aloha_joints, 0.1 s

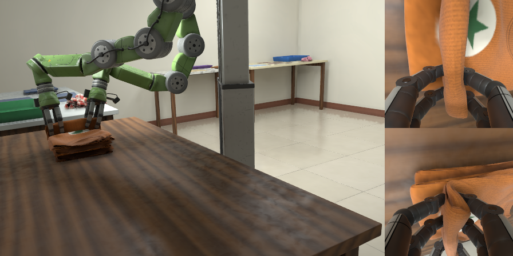R joints -18 -14 29 99 160 117 46, 448 3 855, 19 40 -90, -49 83 27, 4, tips 18 -9 147, 18 11 148, -18 10 148, -18 -9 147. L joints -19 29 39 22 40 -131 6, 564 70 851, -18 20 -96, -49 83 27, 4, tips 19 12 148, 18 -8 147, -18 -8 147, -18 12 149. Torso joints 718. Base. Camera 24 1360 1156, 2 -97 -24, -100 -1 -5
[-0.324, 0.512, 0.684, 0.377, 0.692, -2.279, 0.106, 0.03, 0.019, 0.012, 0.148, 0.018, -0.008, 0.147, -0.018, -0.008, 0.147, -0.018, 0.012, 0.149, -0.306, -0.238, 0.511, 1.720, 2.789, 2.041, 0.795, 0.03, 0.018, -0.009, 0.147, 0.018, 0.011, 0.148, -0.018, 0.010, 0.148, -0.018, -0.009, 0.147, 0.718, 0.000, 0.000, 0.000]

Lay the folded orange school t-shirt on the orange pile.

[-0.328, 0.539, 0.647, 0.369, 0.673, -2.262, 0.099, 0.00, 0.019, -0.003, 0.141, 0.018, 0.012, 0.138, -0.018, 0.010, 0.138, -0.018, -0.011, 0.138, -0.298, -0.234, 0.501, 1.712, 2.806, 2.025, 0.795, 0.00, 0.018, 0.005, 0.141, 0.018, -0.011, 0.138, -0.018, -0.012, 0.137, -0.018, 0.010, 0.138, 0.718, 0.000, 0.000, 0.000]
